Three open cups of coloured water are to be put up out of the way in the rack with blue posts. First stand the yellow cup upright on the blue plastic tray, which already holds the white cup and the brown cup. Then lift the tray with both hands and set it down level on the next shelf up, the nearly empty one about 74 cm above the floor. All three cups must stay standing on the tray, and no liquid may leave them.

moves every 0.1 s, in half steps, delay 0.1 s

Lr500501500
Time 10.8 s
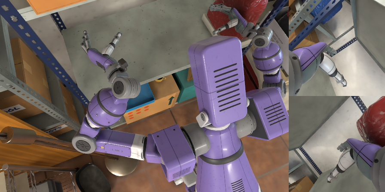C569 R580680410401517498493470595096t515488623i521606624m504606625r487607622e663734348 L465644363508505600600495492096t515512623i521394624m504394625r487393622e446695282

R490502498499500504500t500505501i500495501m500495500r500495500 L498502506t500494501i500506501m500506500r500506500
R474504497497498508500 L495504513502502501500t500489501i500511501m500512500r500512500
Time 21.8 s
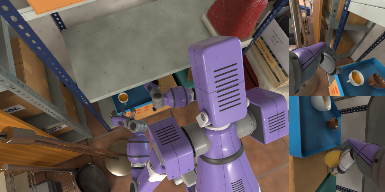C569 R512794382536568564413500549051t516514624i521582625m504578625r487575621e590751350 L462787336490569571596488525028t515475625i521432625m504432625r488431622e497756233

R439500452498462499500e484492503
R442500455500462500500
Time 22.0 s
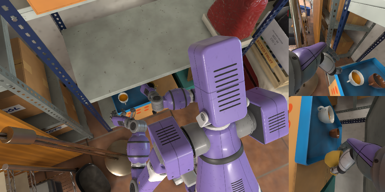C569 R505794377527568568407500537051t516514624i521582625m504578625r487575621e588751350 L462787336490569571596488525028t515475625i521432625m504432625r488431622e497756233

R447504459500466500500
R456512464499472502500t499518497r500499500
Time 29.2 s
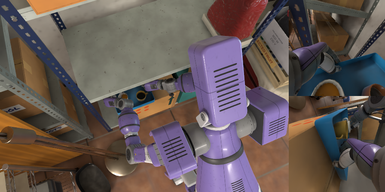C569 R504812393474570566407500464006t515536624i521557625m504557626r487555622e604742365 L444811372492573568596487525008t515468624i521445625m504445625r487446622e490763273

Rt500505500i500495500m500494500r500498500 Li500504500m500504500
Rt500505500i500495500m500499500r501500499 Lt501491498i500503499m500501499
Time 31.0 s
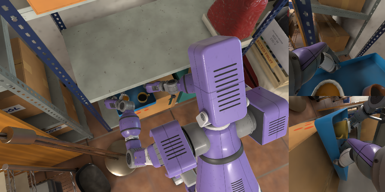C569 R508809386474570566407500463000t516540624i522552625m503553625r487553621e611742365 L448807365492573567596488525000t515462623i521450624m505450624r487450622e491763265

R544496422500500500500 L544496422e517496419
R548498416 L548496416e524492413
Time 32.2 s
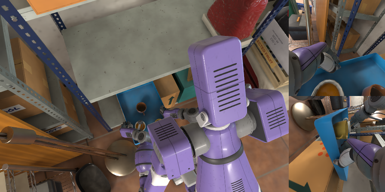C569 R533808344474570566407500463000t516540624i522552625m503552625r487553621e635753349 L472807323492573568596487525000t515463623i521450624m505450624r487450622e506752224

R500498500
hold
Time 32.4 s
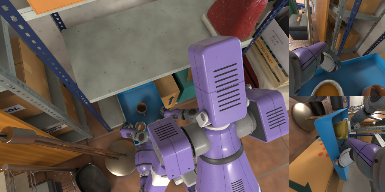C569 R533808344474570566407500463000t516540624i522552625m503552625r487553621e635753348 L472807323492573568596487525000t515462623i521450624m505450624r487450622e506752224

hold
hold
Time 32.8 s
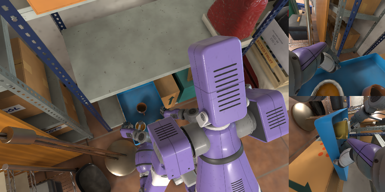C569 R533808344474570566407500463000t516540624i522552625m503552625r487553621e635753349 L472807323492573568596487525000t515462623i521450624m505450624r487450622e506752224

R500496500e503500492 L500494500
R500486500e511498476 L500486500e499488497
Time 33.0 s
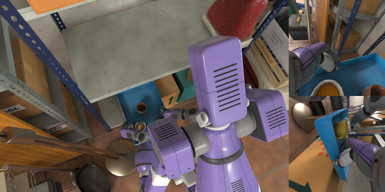C569 R533808344474570566407500463000t516540624i522552625m503552625r487553621e635753348 L472807323492573568596487525000t515462623i521450624m505450624r487450622e506752224

R500474500e515490465 L500472500e501478498
R500462500i498481490m502489494e515476461 L500462500e501468498
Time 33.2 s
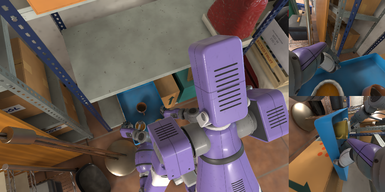C569 R533805344474571566407500463000t516540624i522552625m503552625r487553621e637752345 L472804323492573568596488525000t515462623i521450624m505450624r487450622e506750223

R500454500e514466462 L500452500e501460498
R501446498e513462466 L500446500e500456496
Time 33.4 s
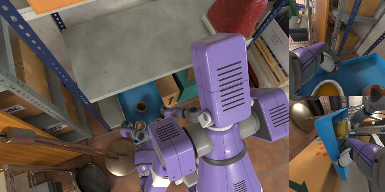C569 R533801344474570566407500463000t515540624i520552625m504552625r487552621e638749341 L472799323492573568596487525000t515462623i521450624m505450624r487450622e506746223

R500444500e510462472 L501444498e500456496
R500448500e506460477 L500448500503500499500e500458496
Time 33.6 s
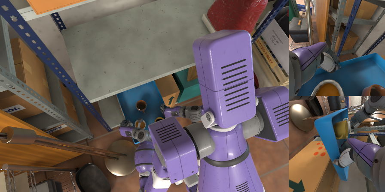C569 R533794344474570566407500463000t515540624i519552625m504552625r487553621e639745338 L472793323492573568596487525000t515462623i521450624m505450624r487450622e506742223

R500456500e505462481 L500456500e501460498
R500460500e502462482 L500460500e500462500
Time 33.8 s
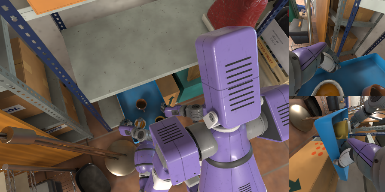C569 R533790344474570566407500463000t515540624i519552625m504552625r487552621e639740336 L472788323492572568596487525000t515462623i521450624m505450624r487450622e506737223

R500460500e502462482 L501460498i498514493m500507496r502509495e500462500
R501458498e504462482 L500456500e500462500
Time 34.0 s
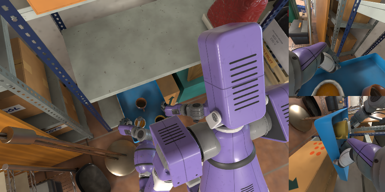C569 R533786345474571566407500463000t515540624i519552625m504552625r487552621e640736334 L472784323492572568596487525000t515463623i522450624m505450624r488450622e506733223

R500454500e504462484 L500454500e498462499
R501456498e503464486 L500458500t503468484i494512494m500506497r501508496e498464499
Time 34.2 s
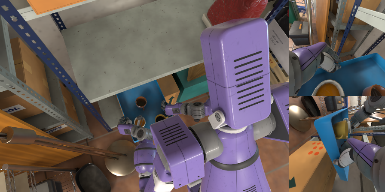C569 R533781344474570566407500463000t515540624i519552625m504552625r487552621e640732333 L472779323492572568596487525000t516463624i526452624m505450624r488451622e506729223

R500456500e503464486 L501458498e498464499
R500460500e501464485 L501458498e500464500
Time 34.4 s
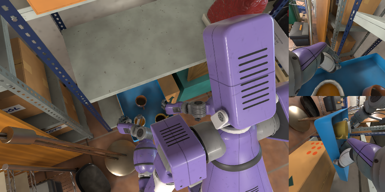C569 R533776345474570566407500463000t515540624i519552625m504552625r487552621e640728331 L472775323492573568596487525000t516463623i523450624m504450624r488450622e506725223

R500460500e501464485 L500458500i496514493r501508495e500464500
R500456500e501464485 L500456500e498462499
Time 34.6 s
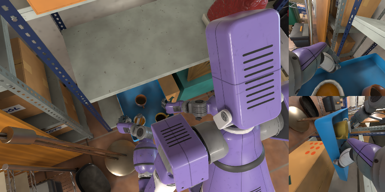C569 R533772345474570566407500463000t515540624i519552625m504552625r487552621e640724330 L472771323492572568596487525000t515463623i523450624m504449624r488450622e506721222

R501460498e502466484 L501458498e498464499
R501460498e502466482 L501458498498500499500e498462499
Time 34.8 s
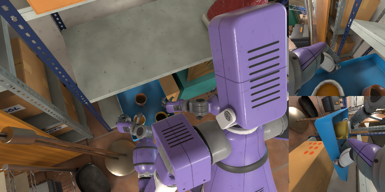C569 R533768345474570566407500463000t515540624i519552625m504552625r487552621e640721329 L472766323492572568596487525000t515463623i524451624m504450624r487450621e506717222

R501468496e501466479 L501468498e499464502
R501476498t503532484i500482491r501497499e501476479 L501478498e500470500
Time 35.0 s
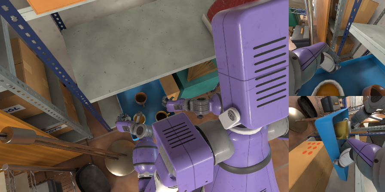C569 R533764344474571566407500463000t515540624i519552625m504552625r487552621e641717327 L472763323492573568596487525000t515463623i524451624m504450624r487450621e506714223

Re501490481 L501490496e500486500
R501498498 Le500498500
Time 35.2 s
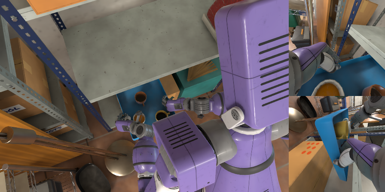C569 R533763344474571566407500463000t515540624i521552625m504552625r487553622e641716325 L472762323492573568596487525000t515463623i524451624m504450624r487450621e506712222

hold
Lt505469484i495515492
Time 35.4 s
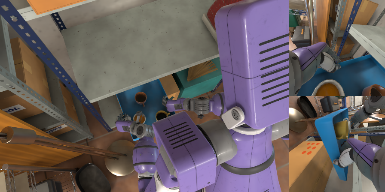C569 R533763344474571566407500463000t515540624i521552625m504552625r488553622e641716324 L472762322492573568596487525000t515463623i524451624m504450624r487450621e506712222

hold
hold
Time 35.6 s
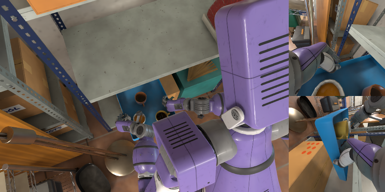C569 R533763344474570566407500463000t515540624i521552625m504552625r488553622e641716324 L472762322492573568596487525000t515462623i522450624m504449624r487450621e506712222

hold
R507498488 L507498488
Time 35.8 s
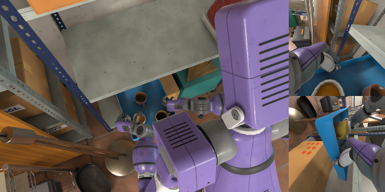C569 R533763344474570566407500463000t515540624i521552625m504552625r488553622e641716324 L472762322492573568596487525000t515462623i522450624m504449624r487450621e506712222

R516498474 L516498474
R527498455 L527496457e518480462
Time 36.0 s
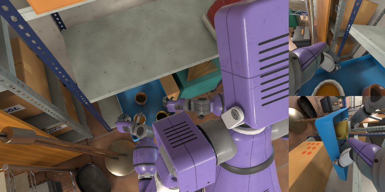C569 R534763342474571566407500463000t515540624i521552625m504552625r488553622e642716322 L474762320492573568596487525000t515462623i522450624m504449624r487450621e507711220

R535498440 L534496442e523470451
R543498424 L542498426e532458437
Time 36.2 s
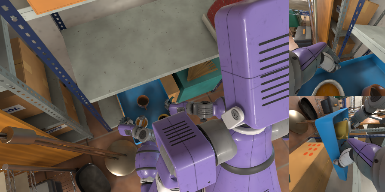C569 R538763336474571566407500463000t515540624i521552625m504552625r488553622e646716318 L477762314492573568596487525000t515462623i522450624m504449624r487450621e510708215

R547498419 L547498419e540452434
R544498422 L544498422e539452442
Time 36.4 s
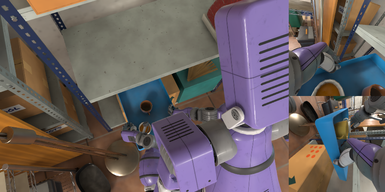C569 R543763327474571566407500463000t515540624i521552625m504552625r488553622e651716311 L482762306492573568596487525000t515462623i522450624m504449624r487450621e514703208

R538498433 L538500433e534454453
R530500449 L530500449e526462465
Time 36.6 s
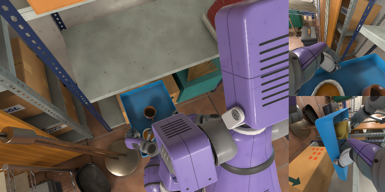C569 R547763320474571566407500463000t515540624i521552625m504552625r488553622e654715305 L486762298492573568596487525000t515462623i522450624m504449624r487450621e517698202

R519500466 L521498465e518476479
R511500483 L511498483e509488488
